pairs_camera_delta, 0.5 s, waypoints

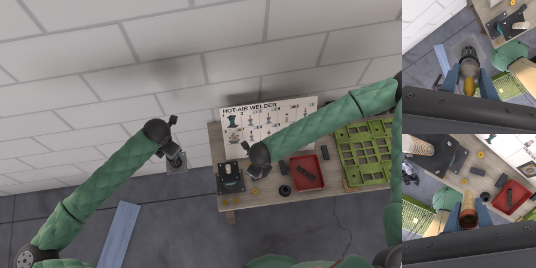R 230 148 1382, 12 37 92, 61 -76 23, 26. L -112 71 1271, 12 37 92, 78 54 -32, 37. Camera 1621, -11 -37 -92

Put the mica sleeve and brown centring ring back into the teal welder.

R: position x=-129 y=-45 z=-48 rotation rx=+0.0 ry=-0.1 rz=+0.1 grip=-14 | L: position x=+0 y=+0 z=-1 rotation rx=+0.1 ry=+0.1 rz=+0.0 grip=-8
